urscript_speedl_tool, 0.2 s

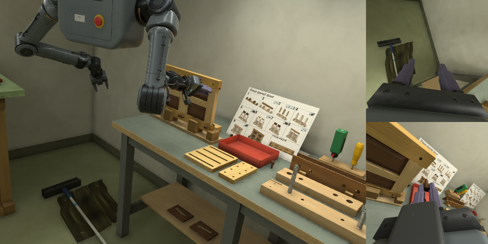R 161 364 1460, 82 28 50, 52 -73 -44, 14. L -444 522 1883, 6 79 61, 91 -30 29, 58. Base. Camera 1452, 4 34 94, 99 -12 0

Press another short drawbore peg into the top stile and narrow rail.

speedl(in_tool([0.140, -0.028, 0.030, -0.03, 0.26, 0.42]), a=5) # right
rq_move(254) # right
speedl(in_tool([0.000, 0.000, 0.000, 0.00, 0.00, 0.00]), a=5) # left
rq_move(99) # left
set_base([0.000, 0.000, 0.00])
